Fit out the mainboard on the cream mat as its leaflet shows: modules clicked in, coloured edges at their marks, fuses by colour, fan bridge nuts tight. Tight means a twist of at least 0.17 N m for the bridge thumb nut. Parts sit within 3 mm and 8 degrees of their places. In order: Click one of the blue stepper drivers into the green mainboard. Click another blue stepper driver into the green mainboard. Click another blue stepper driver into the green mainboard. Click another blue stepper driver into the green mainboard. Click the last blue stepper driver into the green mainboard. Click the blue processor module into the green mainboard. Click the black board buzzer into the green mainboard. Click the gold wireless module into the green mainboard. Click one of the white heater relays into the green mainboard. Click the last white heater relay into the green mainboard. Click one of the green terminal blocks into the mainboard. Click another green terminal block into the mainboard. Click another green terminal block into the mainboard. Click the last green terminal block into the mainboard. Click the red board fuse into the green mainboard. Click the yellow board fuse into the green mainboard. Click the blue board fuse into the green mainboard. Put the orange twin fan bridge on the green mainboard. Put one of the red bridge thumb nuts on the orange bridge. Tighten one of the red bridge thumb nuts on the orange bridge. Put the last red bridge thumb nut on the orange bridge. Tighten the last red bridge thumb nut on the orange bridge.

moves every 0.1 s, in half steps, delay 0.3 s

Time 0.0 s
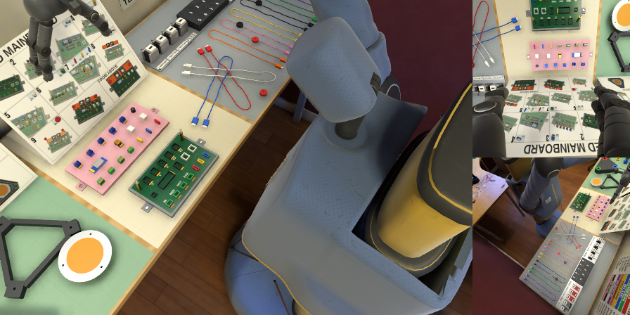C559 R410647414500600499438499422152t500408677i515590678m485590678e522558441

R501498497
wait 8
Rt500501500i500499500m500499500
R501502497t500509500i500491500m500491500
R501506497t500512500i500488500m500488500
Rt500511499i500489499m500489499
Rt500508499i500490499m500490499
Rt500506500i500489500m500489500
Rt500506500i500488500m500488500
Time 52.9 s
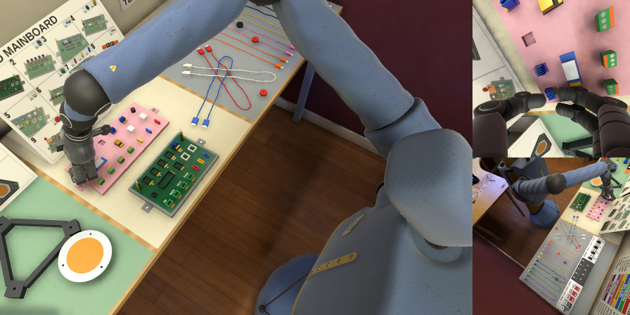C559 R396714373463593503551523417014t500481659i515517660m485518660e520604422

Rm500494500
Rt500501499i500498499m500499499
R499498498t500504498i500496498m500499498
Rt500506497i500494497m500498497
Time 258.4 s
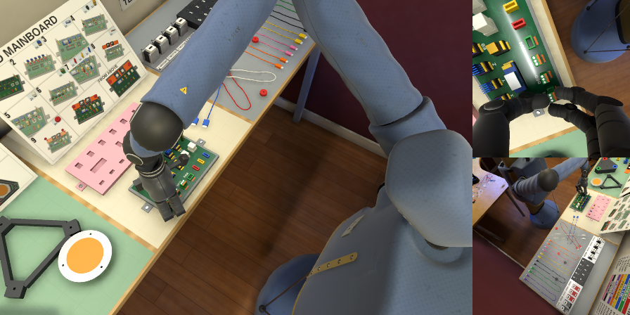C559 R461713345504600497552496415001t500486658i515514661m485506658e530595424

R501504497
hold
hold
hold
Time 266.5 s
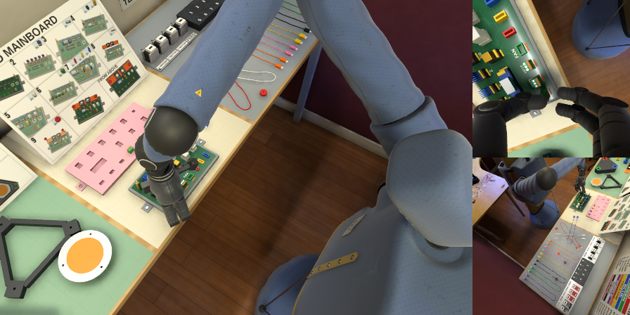C559 R464711343499600500547501412014t500482655i515518660m485518660e531592424

Rt500493509
Rt500492510
R501516497
R501506497t500490511
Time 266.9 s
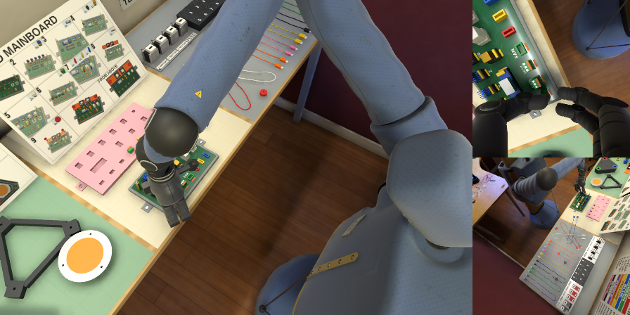C559 R464712343499600501547501412012t500483654i515518660m485518660e531593424

R501494497
R496478505t500489510
R488464515
R470460535499498498500t500496502e520484506
R452464556499498498500t500505494i500499500m500499500e519486507
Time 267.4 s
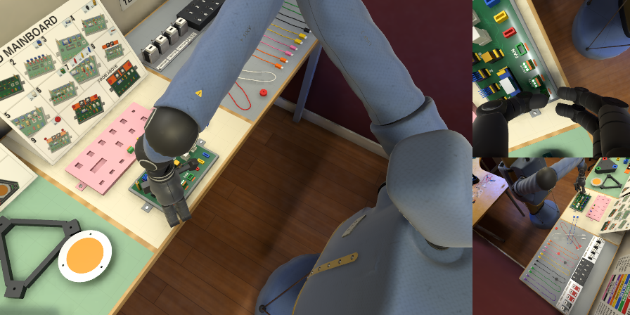C559 R464711343499600500547501412014t500482659i515518660m485518660e531592424

R438474571499498498500t500507493e511496510
R434486579499496498500t500506494e503504508
R431494583
R431498583502496499500
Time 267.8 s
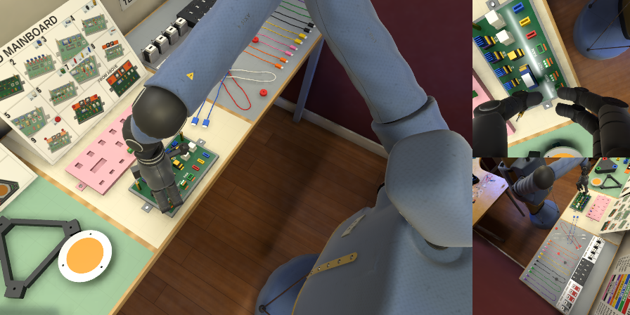C559 R458703350500600499548499412021t500475664i515518660m485518660e535589425

R432506580502496499500t500501500
R433514577501496502500e478518495
R439524569501496502500e476522496
R452530556e475526497
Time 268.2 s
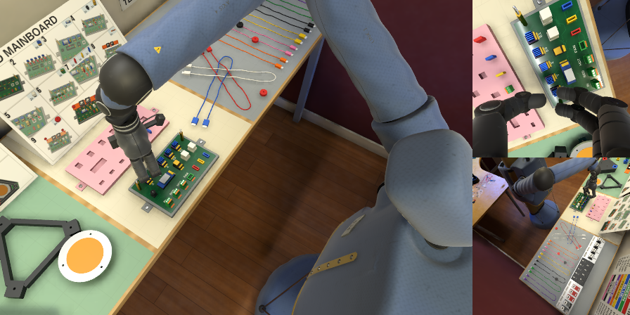C559 R444702368502600498550497414015t500480658i515518660m485517660e535591426

R471532532
R489526512
R498512501
hold
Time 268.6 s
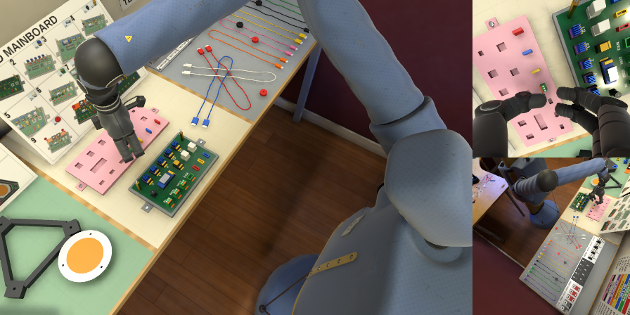C559 R431707384503600497552496415014t500481659i515518660m485517660e531595426

hold
hold
R500504496
R501512494499498498500
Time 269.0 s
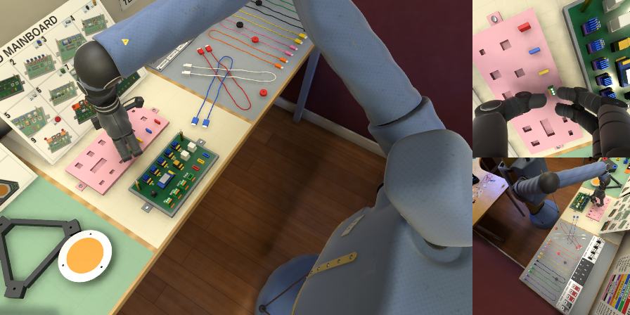C559 R430711386502600498552497415014t500481659i515518660m485517660e529597426

R502518496
R501518497
R501514497
R501510497
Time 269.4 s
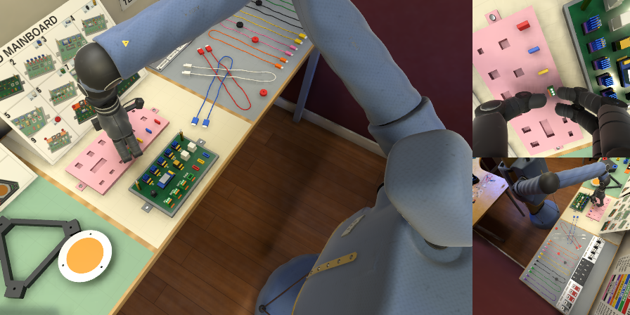C559 R430712385502600498553497415014t500481659i515518660m485517660e529598427

hold
R501500497t500504500i500496501m500496501
Rt500505500
Ri500495500m500495500
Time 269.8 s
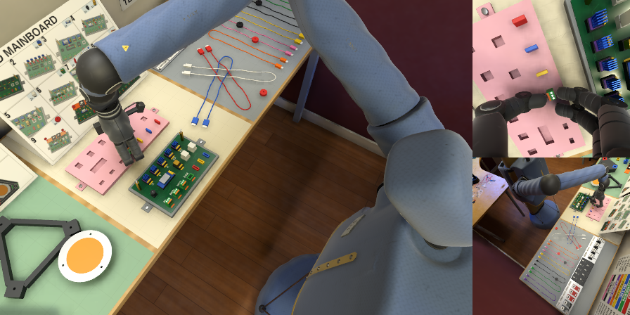C559 R430716385503600498553497415014t500481659i515518660m485517660e528600427

Rt500504500i500494500m500494500
Rt500499500i500499500m500494500
Ri500500499m500495499
Rt500502498i500497498m500500499
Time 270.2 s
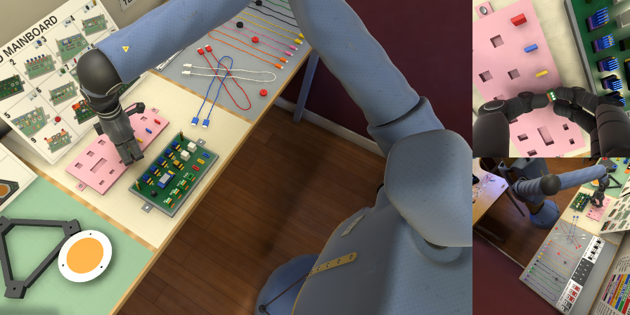C559 R430716385502600498553497415006t500485659i515514661m485514661e528600428

Rt500505497i500495498m500499498
Rt500507497i500494498m500498498
Rt500506497i500494497
R502496499t500506497i500493497m500498499
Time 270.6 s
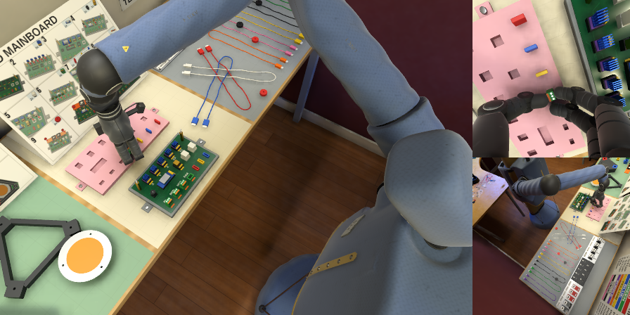C559 R430716385502600498553497415004t500484659i515513660m485508660e528600428

R502488499t500506497
R502478496502498499500
R507468493502486499500m500499500
R517464489500470500500
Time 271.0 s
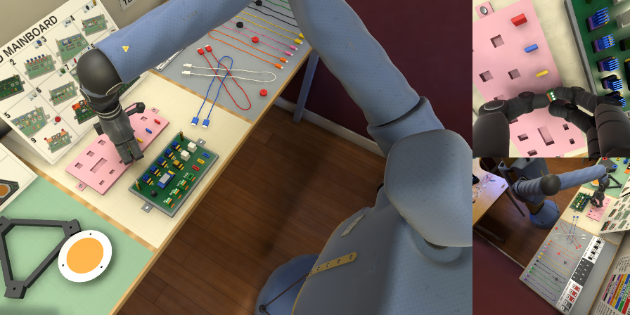C559 R430716385502600498553497415002t500486659i515513661m485506658e528600428

R529468486500446500500e522460486
R540472485502426499500e526452481
R546478479502412499500e531452481
R549482476499406498500e533456484
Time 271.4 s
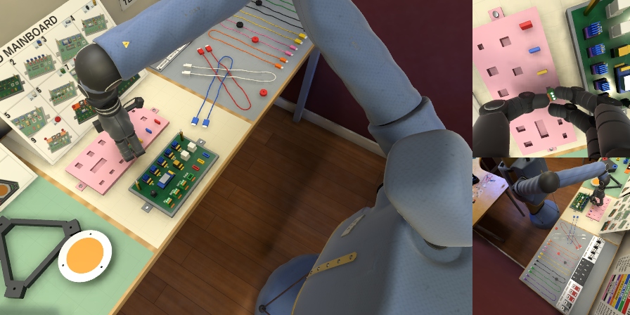C559 R432711384503600498562497421001t500486659i515513661m485506658e530596426

R550486478501404497500e533456484
R550488478502404499500e533458484
R552492477499402498500e534460483
R552492477499404498500
